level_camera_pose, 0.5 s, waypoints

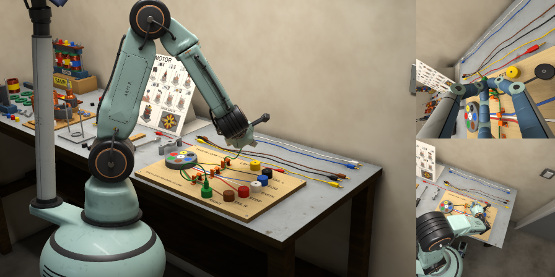R 82 650 1565, 17 54 82, -10 84 -53, 0, tips 0 -3 143, 10 5 145, -10 3 145. Base. Camera 782, -2 38 92, 100 5 0
R521663641517554582490584447000t500500500i500500500m500500500 B500500500

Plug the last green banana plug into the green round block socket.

R523663639518555582489584447000t500504498i490494494m512496494
